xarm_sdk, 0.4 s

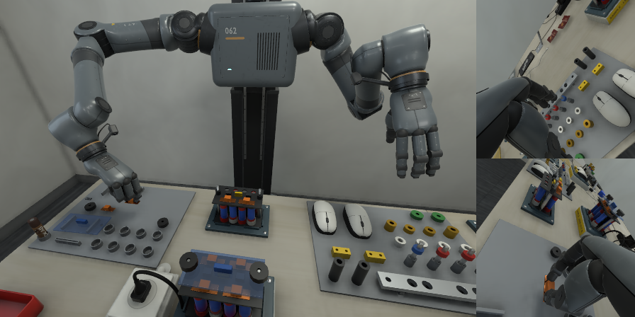R 483 -310 803, 0 -1 -100, 39 92 -1, 3, tips 16 33 124, 25 60 125, 6 44 67, -13 41 60. L 438 345 946, -13 27 -96, -98 11 16, 96, tips 17 13 122, 29 -106 123, 6 -107 125, -18 -107 121. Base. Camera 885 39 1190, -85 -10 -52, -11 99 -2
right.set_servo_cartesian([483.1, -310.1, 803.2, -179.7, 0.0, 156.9])
right.set_gripper_position(24)
right.move_thumb(16.1, 32.5, 123.7)
right.move_index(24.6, 59.6, 124.7)
right.move_middle(5.6, 43.9, 67.3)
right.move_ring(-13.4, 41.3, 59.8)
left.set_servo_cartesian([437.8, 345.5, 945.8, 170.6, 14.3, -98.5])
left.set_gripper_position(850)
left.move_thumb(16.9, 12.7, 122.0)
left.move_index(29.1, -106.0, 123.5)
left.move_middle(5.6, -106.9, 124.6)
left.move_ring(-18.0, -107.0, 121.0)
base.move(0.0, 0.0, 0.0)

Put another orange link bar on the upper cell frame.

right.set_servo_cartesian([474.1, -200.0, 847.0, -180.2, 0.2, 157.4])
right.set_gripper_position(0)
right.move_thumb(17.4, 39.0, 122.2)
right.move_index(24.6, 53.5, 122.7)
right.move_middle(5.6, 43.9, 67.1)
right.move_ring(-13.3, 42.3, 58.8)
left.set_servo_cartesian([437.8, 346.0, 945.6, 170.6, 14.3, -98.5])
